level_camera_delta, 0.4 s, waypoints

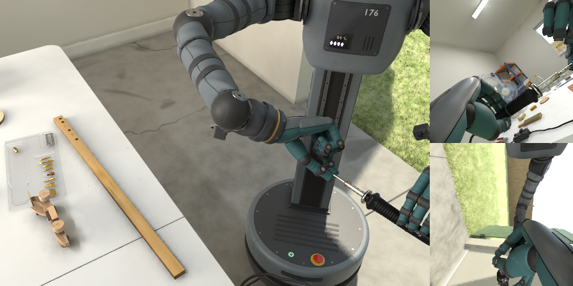R 203 555 544, 58 67 -46, 69 -12 71, 0, tips 16 38 124, 17 52 126, 6 44 68, -10 41 60, -21 40 54. L 303 553 431, -58 57 -58, 46 82 36, 15, tips 15 -31 124, 21 -61 125, 4 -61 125, -12 -60 122, -28 -57 109. Camera 771, 0 67 74, 100 0 0

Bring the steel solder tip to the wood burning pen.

R500501498532499464501t500507498i500499499m500500500r500500500l500500500 L500500500500500500485t503480493i499511496m500506497r500502500
